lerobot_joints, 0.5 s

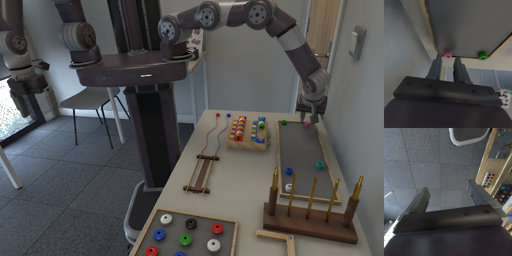R joints 17 2 35 119 0 23 -17, 316 -266 203, 0 0 -100, 0 100 0, 94. L joints 64 75 2 68 -45 47 127, 175 684 49, -48 20 -86, -41 -91 1, 30. Torso joints 776. Base. Camera 1039 290 519, -87 -6 -49, -3 100 -8
{"right_j1.pos": 17.0, "right_j2.pos": 2.0, "right_j3.pos": 35.5, "right_j4.pos": 119.5, "right_j5.pos": 0.1, "right_j6.pos": 23.1, "right_j7.pos": -17.1, "right_grip.pos": 100, "left_j1.pos": 63.9, "left_j2.pos": 75.0, "left_j3.pos": 2.0, "left_j4.pos": 67.8, "left_j5.pos": -45.1, "left_j6.pos": 46.9, "left_j7.pos": 126.9, "left_grip.pos": 32, "t1.pos": 775.8, "forward.pos": 0.0, "left.pos": 0.0, "turn_left.pos": 0.0}

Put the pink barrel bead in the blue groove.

{"right_j1.pos": 17.0, "right_j2.pos": 2.0, "right_j3.pos": 35.5, "right_j4.pos": 119.5, "right_j5.pos": 0.1, "right_j6.pos": 23.1, "right_j7.pos": -17.1, "right_grip.pos": 100, "left_j1.pos": 64.6, "left_j2.pos": 78.1, "left_j3.pos": 2.5, "left_j4.pos": 65.2, "left_j5.pos": -46.5, "left_j6.pos": 45.5, "left_j7.pos": 128.0, "left_grip.pos": 32, "t1.pos": 775.8, "forward.pos": 0.0, "left.pos": 0.0, "turn_left.pos": 0.0}
